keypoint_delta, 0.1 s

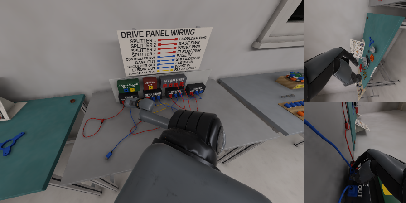R -171 545 540, -23 64 74, -97 -24 -9, 2, tips 15 33 124, 25 59 125, 6 45 63, -14 43 56. L -597 311 -205, -77 64 -5, 21 19 -96, 15, tips 17 -24 123, 25 -69 125, 6 -44 75, -13 -40 66. Base. Head -62 44. Camera 597, 0 69 72, 100 0 0

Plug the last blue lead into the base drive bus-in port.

R497500503500500499509501501t503511497i499490496m500500501r500499501 L500500500501501497499499505t500500500i500500500m500500499r500500500
